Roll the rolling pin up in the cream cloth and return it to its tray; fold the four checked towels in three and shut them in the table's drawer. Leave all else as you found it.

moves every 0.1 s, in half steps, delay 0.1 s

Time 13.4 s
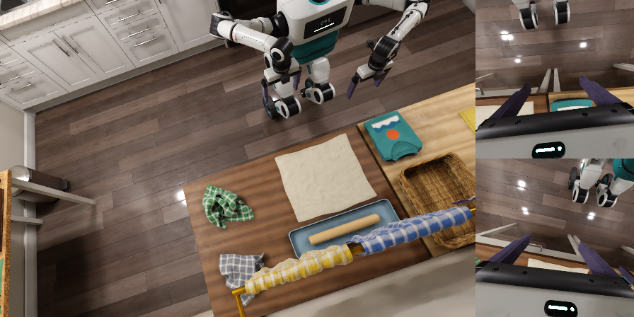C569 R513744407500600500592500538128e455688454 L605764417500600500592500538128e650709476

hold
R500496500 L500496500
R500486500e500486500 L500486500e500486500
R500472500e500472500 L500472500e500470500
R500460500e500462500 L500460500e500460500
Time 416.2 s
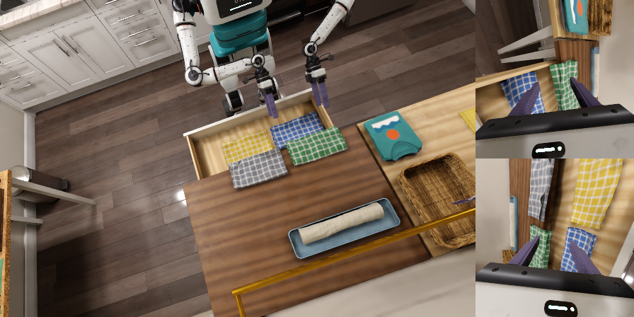C569 R507779396524561425481579558084e417739436 L565780407526561425519421442084e591703507

R548524447489498496504e535498503 L513526462488500498504
R546530446489498496500 L512528460489500496500
R545536448489498496504 L512530460489500496504e484530478
R542544451489498496500 L513534462489500496500e482530477
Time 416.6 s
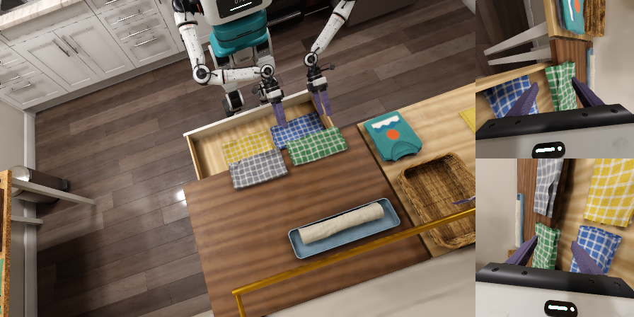C569 R518785384526555420482584552092e426739438 L567787398527554421517416449092e588710502

R539544454489498496500 L514534467491500497500
R524528472 L507520479494500498500
hold
L500498500
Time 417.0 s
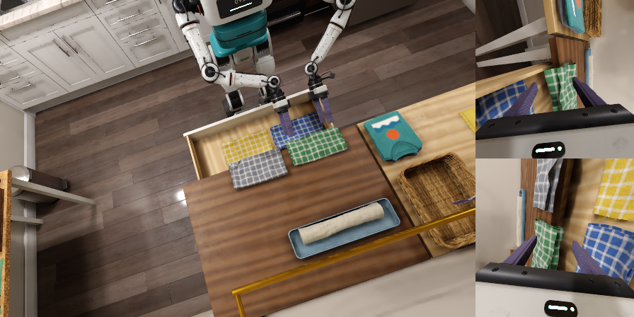C569 R523791378527550418484587547092e432741441 L569791393528550418516413452092e585714499

hold
hold
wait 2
R501502498
hold
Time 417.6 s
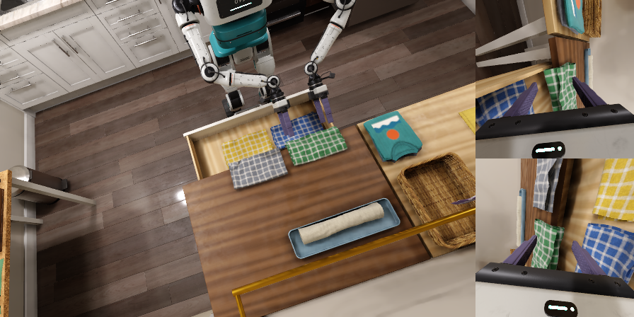C569 R523791378527550418484587547092e432741441 L569791394528550418516414452092e585714499

hold
hold
R505508485 L505510485
R510518470 L511518468
R513522462 L511522462
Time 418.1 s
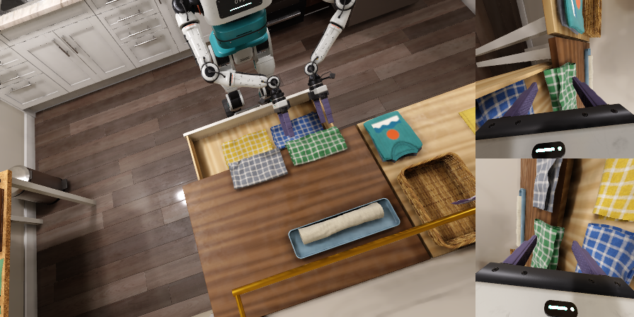C569 R524793376527550418484587547092e434741442 L570793391528550418516413452092e584716497

R515520463499500497500 L510520463
R513512462 L510512463
R511506462500500500497 L513506462
R514502460500500500497 L514502460
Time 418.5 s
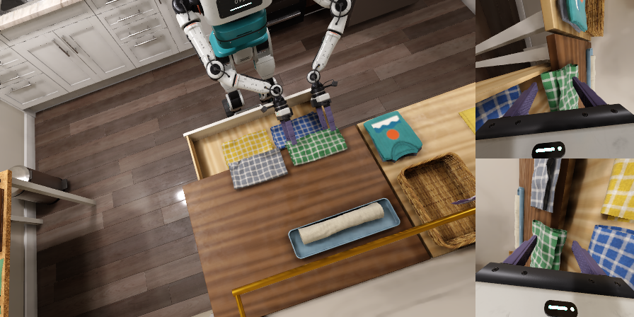C569 R527796367527549417484587547092e441740445 L573796383528550418516413452092e579718493

R514500467 L510500465500502500484
R502490494500500500484 L503492492e498490495
R493480521500500500470 L495482521500500500470
R488476528 L492476529
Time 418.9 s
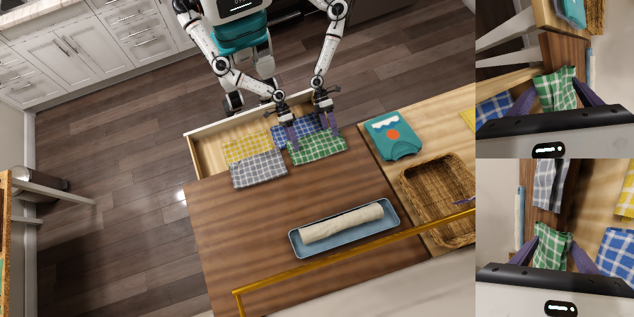C569 R528795363527550418484587547066e442738445 L574795379527550418516414452068e579717492

R493478521500500500486 L492478523500500500486
R496482511 L496480511
R499486504500500500492 L499486504500500500492
R502494494 L502496494
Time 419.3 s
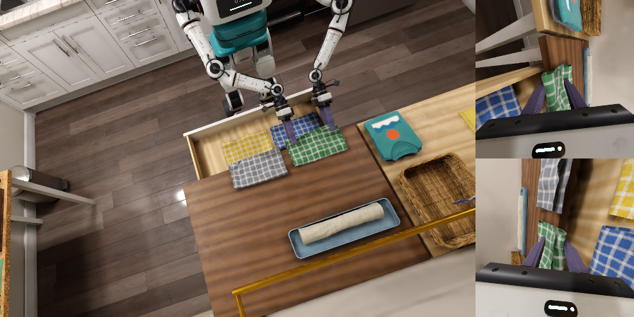C569 R527791367527550418484587547040e438738443 L573791383527550418516414452040e582714494

R504502489500500500492 L505502487500500500492
R505506485 L503506484
R503506484500500500486 L505504485500500500486
R503504492 L501504492
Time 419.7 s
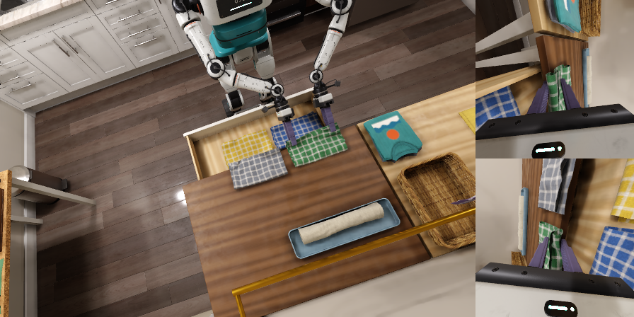C569 R528791365527550418484587547022e441738444 L574791380527550418516414452021e580715492

R502502501 L500504500
hold
R500502500
hold
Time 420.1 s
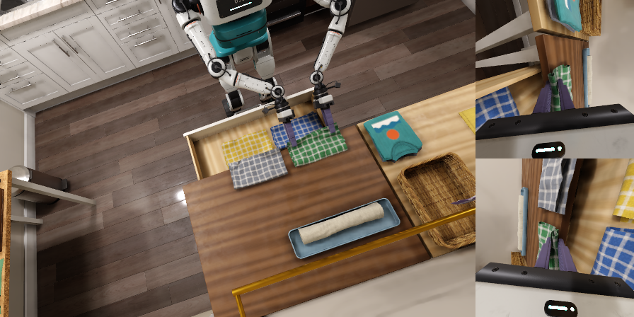C569 R528792364527550418484587547018e441738444 L574792380527550418516414452018e580715492

hold
R499502504500500500491 L499502504500500500491
R498504506500500500491 L498504506500500500491
R499504504500500500491 L499504504500500500491
hold
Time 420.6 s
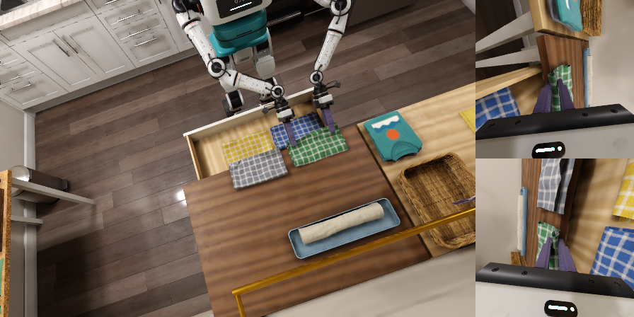C569 R528792365527550418484587547012e441738444 L574792381527550418516414452018e580716493

hold
R500500500500500500495 L500500500500500500495
hold
hold
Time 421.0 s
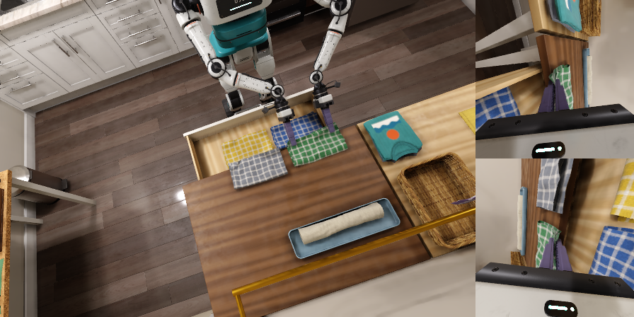C569 R528792366528550418484587547005e440738444 L574791381528550418515413453004e580716493

L500506500
hold
hold
R498488493 L499490502
R498474493e493484485 L499476502
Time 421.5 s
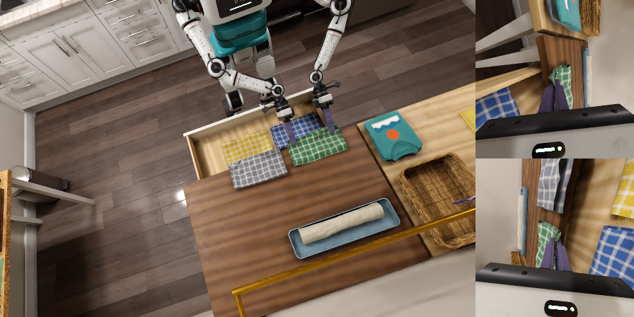C569 R528791366527550418484587547004e440738443 L573791381527550418516413453004e580715493

R498462495 L499466502
R498464506 L499464504e509472505
R497464508 L498464506e509472505
R497466508 L497464508e510474508
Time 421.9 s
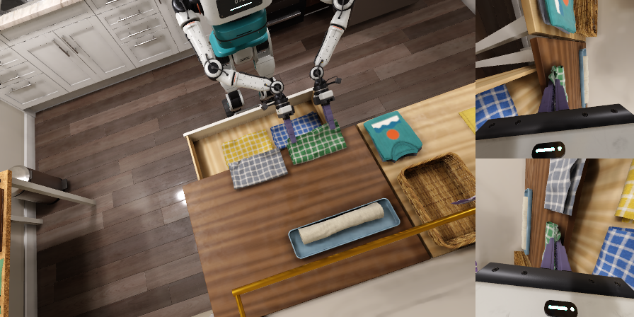C569 R527783367528550418484587547004e437735440 L573783382527550418516414452004e582709494

R494466513502500501500 L495464515502500501500e511472510
R490462522506500502500 L490462522504500501500
R483462530506500502500 L484462528506500502500
R480464533506500502500 L480464533506500502500
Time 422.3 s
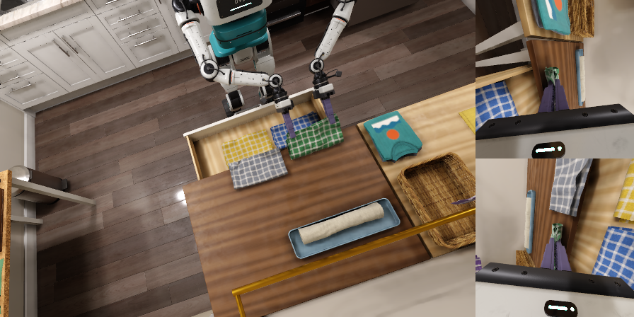C569 R525775371527552419483585549004e433732437 L571775386527553419516415450004e585703497

R479472531506502502500 L478472533506500502500
R480484529508502503500 L481484531506500502500
R483502526511500504500 L483500526509500503500
R482516521513500505500 L482516521513500505500
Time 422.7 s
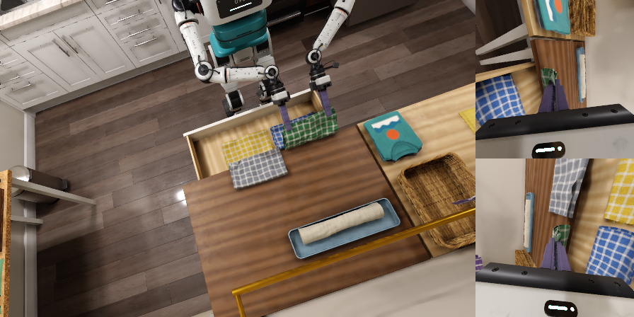C569 R521772377526557422482582554004e428731435 L567772393526557422518418446004e587698500

R483532518515500505500 L482532517515500505500
R485542514515500505500 L485540514515500505500
R491528508509500503500 L491528508509500503500e490494486
R497510503e501496498 L497510503504500501500e494494492
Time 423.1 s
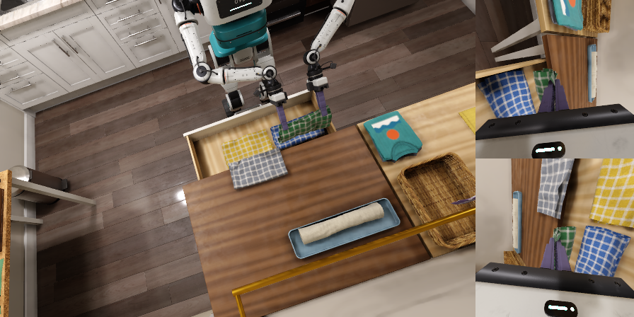C569 R518778380524565428479576562004e426733435 L563778396524565428521424438004e586698498

hold
hold
hold
hold
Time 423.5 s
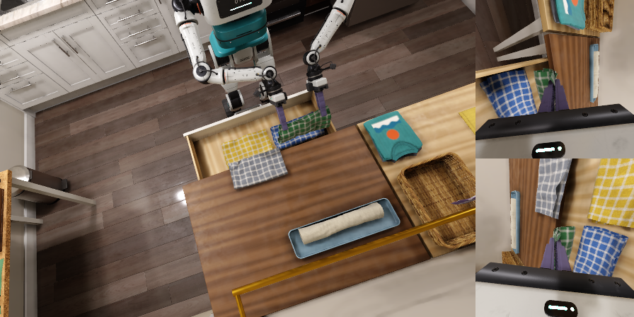C569 R518778381524565428479576562004e426732435 L563778396524565428521424438004e586697498

hold
hold
hold
hold
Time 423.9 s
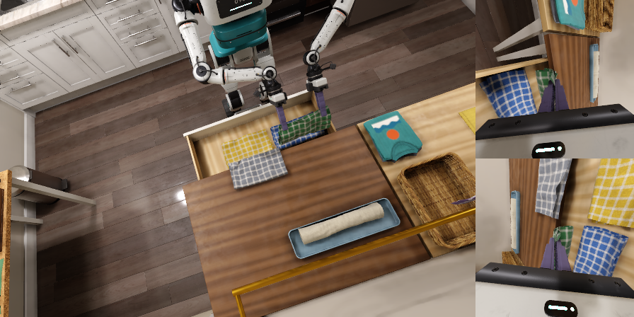C569 R518778381524565428479576562004e426732435 L563778396524565428521424438004e586697498

hold
hold
hold
hold
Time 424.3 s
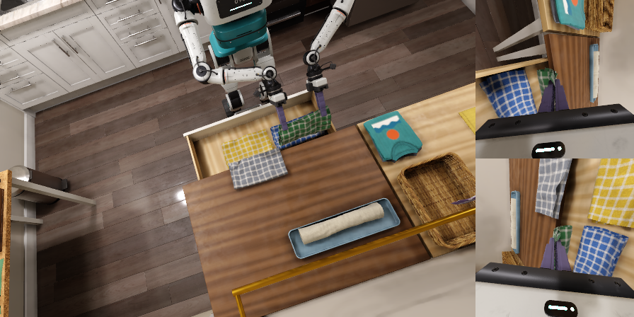C569 R518778381524565428479576562004e426732435 L563778396524565428521424438004e586697498

hold
hold
hold
hold
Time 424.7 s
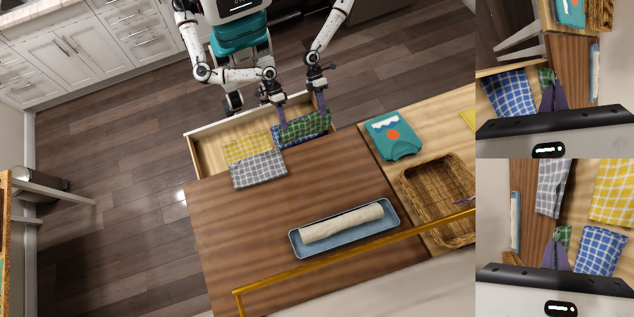C569 R518778381524565428479576562004e426732435 L563778396524565428521424438004e586697498

hold
hold
hold
hold
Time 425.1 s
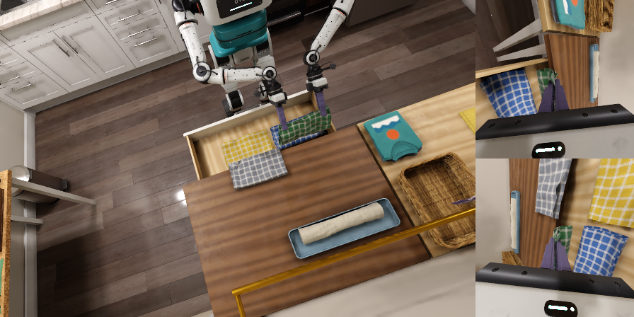C569 R518778381524565428479576562004e426732435 L563778396524565428521424438004e586697498

R499518502506500502500 L499520502506500502500
R499538504509500503500 L499538504509500503500
R500546506509500503500 L498546506511500504500
R499544508509500503500 L500542506509500503500
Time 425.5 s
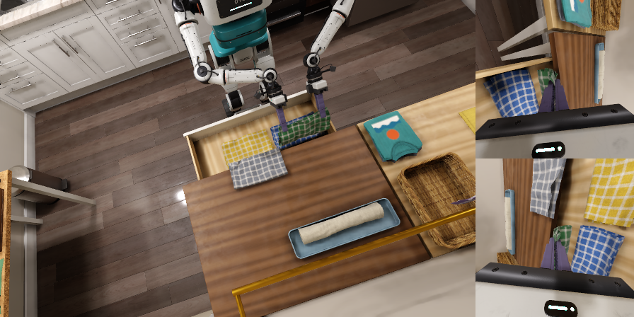C569 R517785381523569431478572566004e427734436 L563785397523570432522428434004e584699496

R499542508511500504500 L499542508509500503500
R497540508511500504500 L499542510511500504500
R496540511513500505500 L496540511513500505500
R497540516515500505500 L495538513515500505500
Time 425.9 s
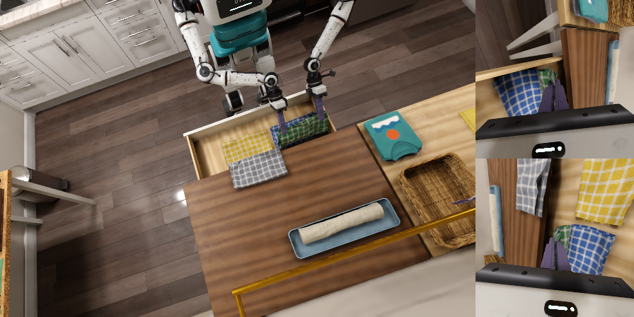C569 R517794383520576438476566572004e429736437 L563794399521575438524434429004e583702494

R497538516515500505500 L497538516518500504500e494514494
R496538518515500505500 L495538520517500506500
R492540523515500505500 L493542525515500505500
R490544528513500505500 L490544528513500505500
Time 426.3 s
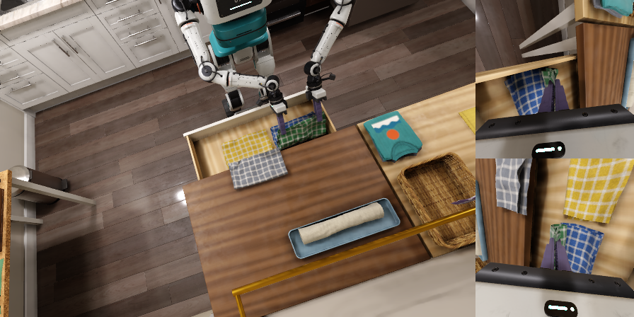C569 R516803387517583447474556578004e431737440 L562802403518583447526444421004e582705493

R490540530514500503500 L490542530513500505500
R489538532514500503500 L492538531513500505500
R490534530511500504500 L492534531511500504500
R490530528509500503500 L490528530509500503500
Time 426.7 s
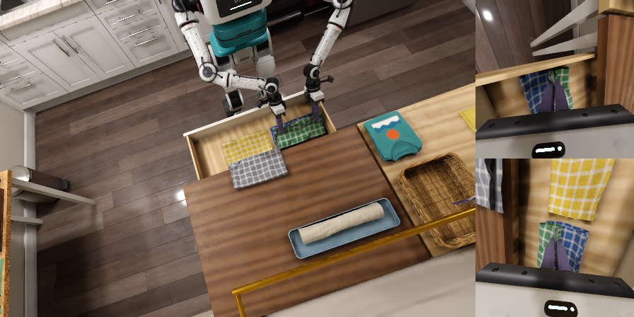C569 R514811394515588454472548583004e431741441 L560811409515588455528452417004e581707492

R490526528509500503500 L490524528509500503500
R492520525509500503500 L492520525510500501500
R495510513 L495512515
R498504506
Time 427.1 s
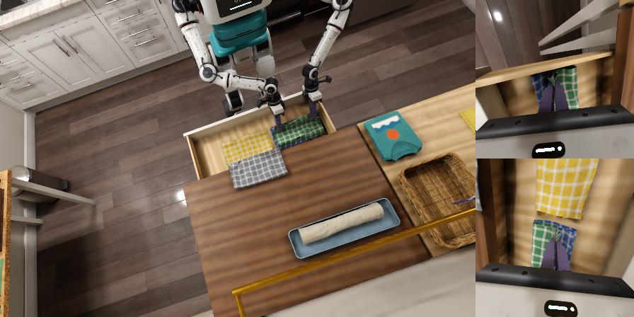C569 R512815399514590459471543586004e430742442 L558815414514591460528457414004e581709492

hold
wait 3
R499500504502500501510 L499500504502500501510
R497500508502500501520 L497500508502500501520
R497500509502500501500 L496500511502500501500
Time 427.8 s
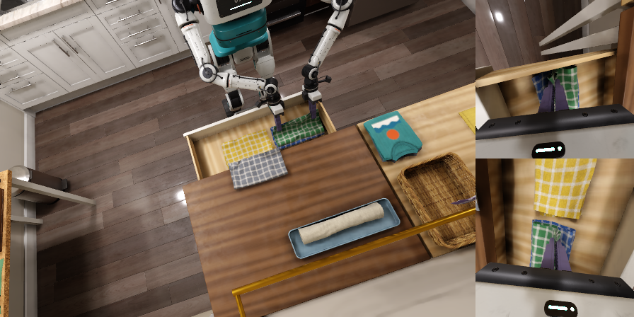C569 R512815399513591460471542586004e430743442 L558815415514591460529458414004e581709492

R495500513504500501526 L495500513504500501517
R494498517508500503500 L494498517508500503500
R493494521511500504509 L495494521511500504506
R494490523513500505500 L494490523513500505500
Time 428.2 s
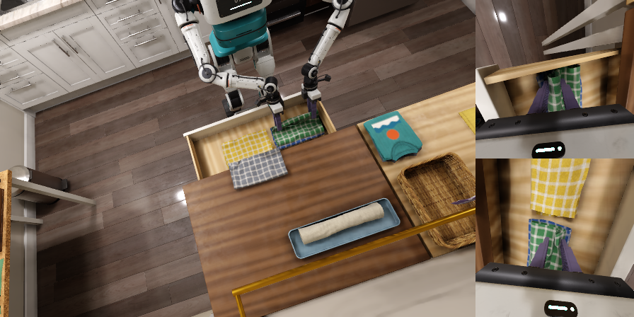C569 R511815403512592464471538588036e429743442 L556815418512592464529462412036e582707493

R492486525513500505500 L492488525513500505500
R491486526513500505500 L491486526513500505500
R491486526513500505500 L491484526513500505500
R492482523513500505500 L492482523513500505500
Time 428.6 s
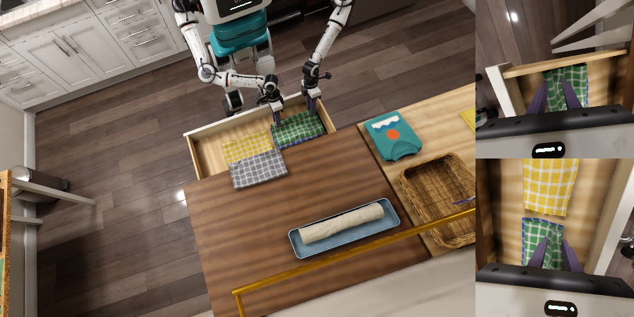C569 R509812408509596473470529591036e429741441 L555812424509596473530472409036e583704494

R494478517511500504500 L494478519511500504500
R497470508502500501500 L497470509502500501500e506478506
R500460500491500497500e496496494 L500460500492500497500e509472511
R502448494486500497500e487486487 L502450494487500495500e513470517
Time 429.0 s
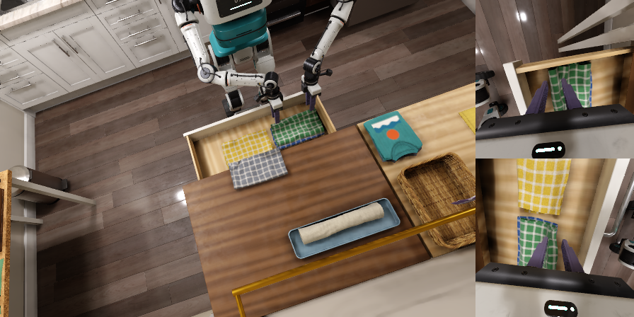C569 R508806411508597477469525592036e428740440 L554806427508597477531476408036e584700496

R503440492487500495500e491478482 L503440491485500495500
R505430487485500495500 L505430487485500495500
R505428487487500495500 L503428484487500495500
R503454491492500497500 L503454491492500497500
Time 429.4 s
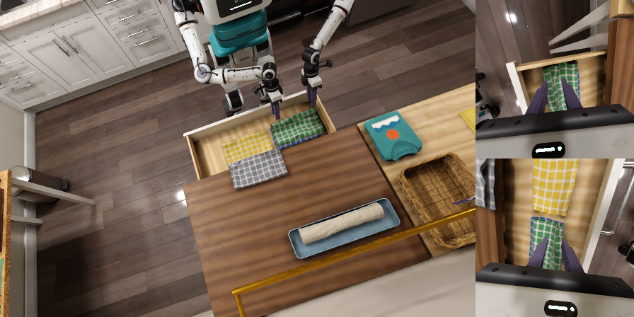C569 R509792409512593466470536588036e426735436 L554792424511593466529465411036e587693501

L501484496
R501500498
hold
hold
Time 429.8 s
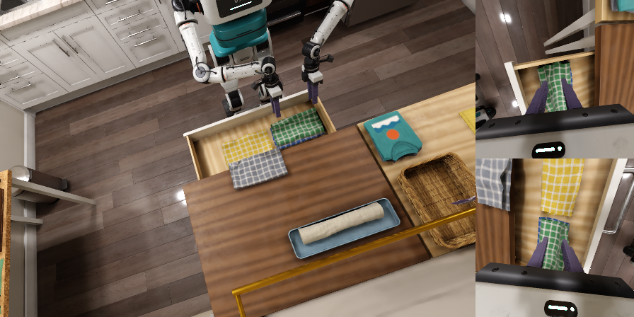C569 R509788408512593464471538588036e426734436 L555788424512593464529463412036e587692501

hold
R481492487494500498500 L483492488494500498503
R464484475487500495503 L466484476487500495500
R458482469485500495500 L458480469485500495500
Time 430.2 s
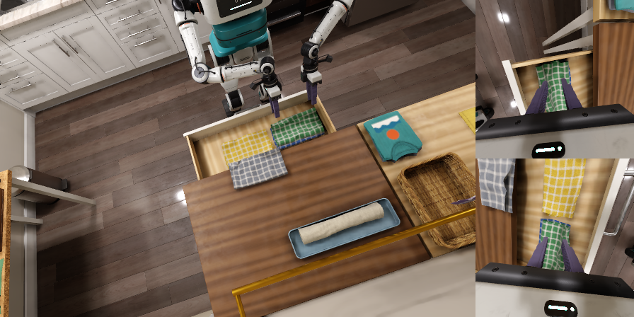C569 R505787406514591460471542586036e421734435 L551787421513591460528458414036e586692499

R460484469485500495504 L458482469485500495504
R460486469487500495500 L459486467484500497500
R459488467486500497500 L459488467487500495500e472500465
R459488465484500497500 L459490467487500495500e470500464
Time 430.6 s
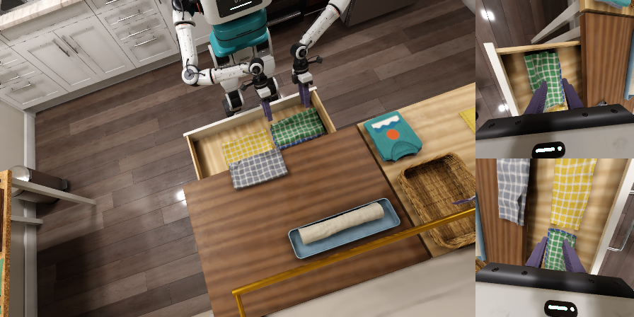C569 R496783398517585450473552581040e410734433 L542783414517585451527448419040e581693492

R459490467485500495500 L459490465485500495503
R459492467487500495500 L461492466485500495500
R459494465487500495504 L459492465484500497500
R460496463485500495500 L459494465484500497500
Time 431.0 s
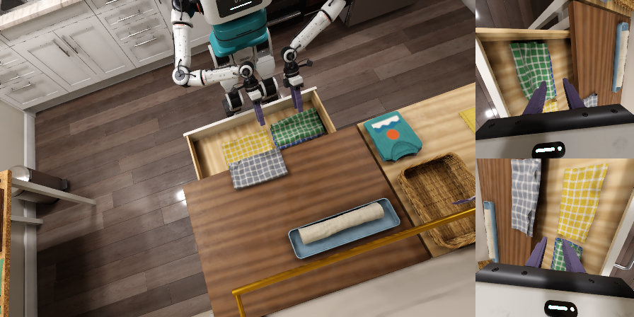C569 R487781391520579441475562574040e399734434 L533781406520579442525438425043e575695485

R459496465485500495506 L459496465485500495503
R457498464487500495500 L457500464487500495500
R455502464489500496508 L456500462489500496500e455514465
R454504461490502499500 L456504462489500496500e452514467
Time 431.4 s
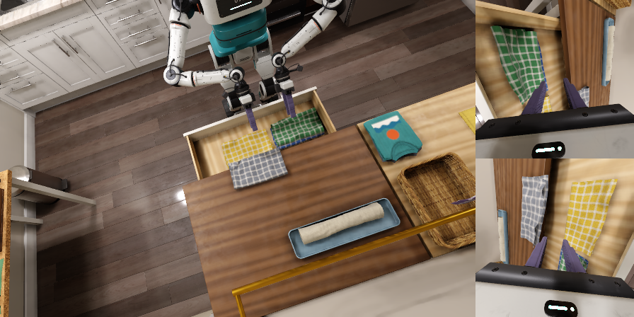C569 R478781383522571434477570568048e388734436 L524781398522572434523431432046e566699478

R454506461488502498500e479500506 L454506461489500496505e451518470
R455510459489500496500e456496512 L454512461491500497500e450526472
R453508458489498494504 L455510459489500496500e451526477
R453512458489500496500 L455512459489502496500e448530478
